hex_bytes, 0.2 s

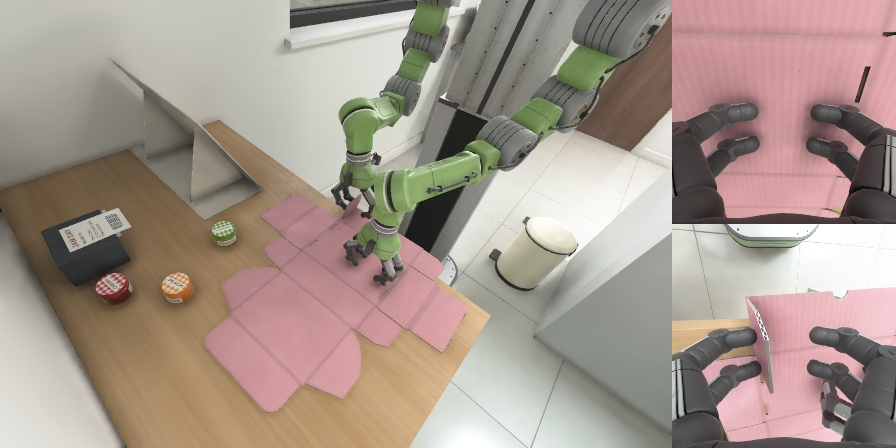R 128 578 615, 15 98 -13, 75 -20 -62, 46, tips 18 -31 130, 18 30 131, -18 30 131, -18 -31 131. L 155 618 452, -1 100 0, 77 0 -64, 45, tips 19 31 130, 18 -31 130, -18 -32 130, -18 31 130. Base. Camera 619, 8 72 69, 99 -11 0

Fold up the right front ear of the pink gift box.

8088A98C47C6809801A4080080D8088008008008008008008008008008008008008008008009397F4806806800800800800800800800800800800800800
